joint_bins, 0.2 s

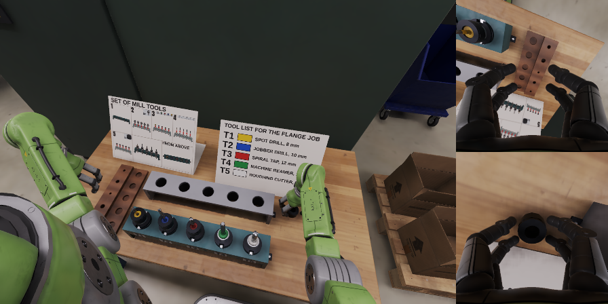R joints -5 12 17 58 146 105 43, 529 -162 30, 0 -1 -100, -32 95 0, 47, tips 18 -32 147, 18 31 147, -18 31 146, -18 -31 147. L joints 52 -10 81 38 54 -140 -71, 355 545 256, -1 0 -100, -29 96 0, 50, tips 18 33 147, 18 -33 146, -18 -33 147, -18 33 147. Torso joints 843. Base. Camera 108 18 883, 60 13 -79, 21 -98 0

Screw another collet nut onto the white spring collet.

128 129 126 126 130 124 130 60 128 136 128 128 121 128 128 120 128 128 136 128 128 128 128 128 128 128 128 102 128 128 128 128 128 128 128 128 128 128 128 128 128 128 128 128
